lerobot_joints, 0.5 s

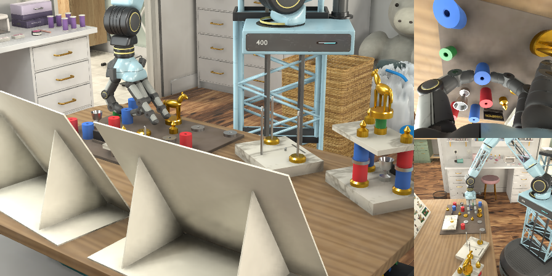R joints 69 41 24 116 -34 30 -86, 437 -446 37, 0 0 -100, 42 91 -1, 28, tips 0 -28 157, 30 119 162, 0 23 159, -30 120 162. Torso joints 505. Camera 2351 1 659, -94 -10 -34, -10 99 -2
{"j1.pos": 69.4, "j2.pos": 41.0, "j3.pos": 24.4, "j4.pos": 115.9, "j5.pos": -33.5, "j6.pos": 29.9, "j7.pos": -85.6, "grip.pos": 19, "thumb_x.pos": 0.0, "thumb_y.pos": -28.4, "thumb_z.pos": 157.0, "index_x.pos": 30.3, "index_y.pos": 119.0, "index_z.pos": 162.1, "middle_x.pos": 0.0, "middle_y.pos": 23.2, "middle_z.pos": 158.8, "ring_x.pos": -30.3, "ring_y.pos": 119.7, "ring_z.pos": 161.5, "t1.pos": 504.6}

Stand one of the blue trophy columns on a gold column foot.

{"j1.pos": 71.0, "j2.pos": 38.3, "j3.pos": 26.6, "j4.pos": 115.9, "j5.pos": -31.5, "j6.pos": 32.7, "j7.pos": -87.3, "grip.pos": 8, "thumb_x.pos": 0.0, "thumb_y.pos": -19.2, "thumb_z.pos": 153.9, "index_x.pos": 30.3, "index_y.pos": 106.3, "index_z.pos": 171.0, "middle_x.pos": 0.0, "middle_y.pos": 9.9, "middle_z.pos": 153.7, "ring_x.pos": -30.3, "ring_y.pos": 105.4, "ring_z.pos": 171.3, "t1.pos": 504.6}
